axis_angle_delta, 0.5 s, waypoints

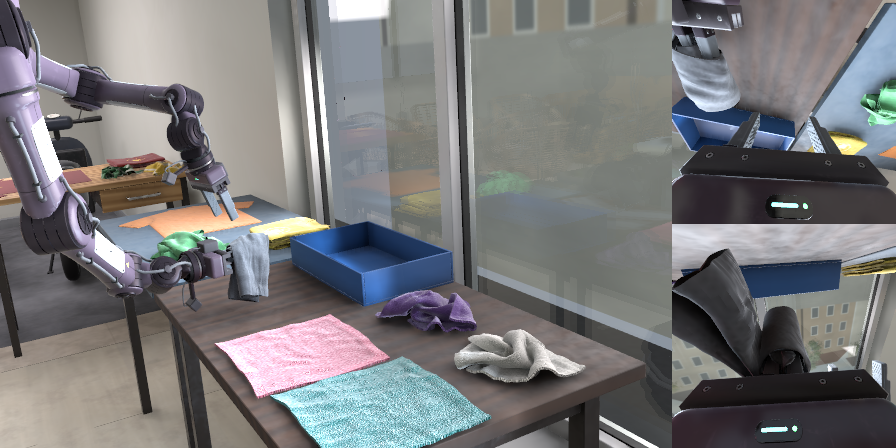R 519 60 129, 98 20 1, -20 98 0, 5. L 515 181 195, 34 5 -94, -19 98 -1, 68. Base. Camera 49 -1334 544, 43 87 -25, 88 -46 -8

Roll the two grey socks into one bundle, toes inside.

right position: 0.0 -0.1 0.0; rotation: -0.94 -0.26 -0.21 0.1; gripper: 0.0
left position: 0.0 0.4 -0.1; rotation: 0.87 -0.36 0.35 0.7
base: 0.0 0.0 0.0
